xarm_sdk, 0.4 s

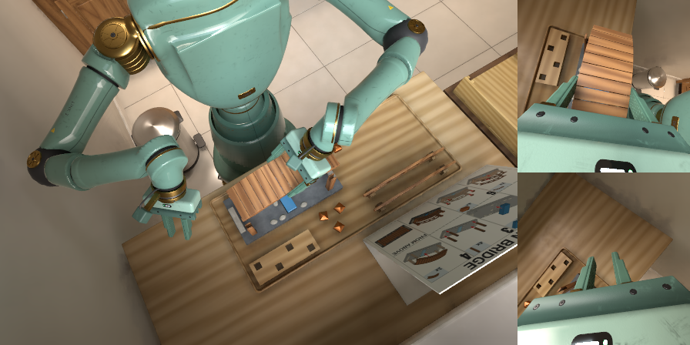R 498 -320 206, 45 -33 -83, -60 -80 0, 30. L 488 -47 196, -6 -59 -81, -99 -5 11, 86. Base. Camera 715 -136 923, -34 6 -94, 45 89 -11
right.set_servo_cartesian([498.2, -320.3, 205.6, -179.7, -33.6, -36.8])
right.set_gripper_position(229)
left.set_servo_cartesian([488.1, -46.6, 196.1, 172.2, -35.3, -82.8])
left.set_gripper_position(667)
base.move(0.0, 0.0, 0.0)

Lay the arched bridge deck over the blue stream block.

right.set_servo_cartesian([497.8, -319.3, 205.8, -179.3, -33.9, -37.0])
left.set_servo_cartesian([488.5, -56.0, 185.5, 171.9, -35.8, -82.5])
left.set_gripper_position(587)
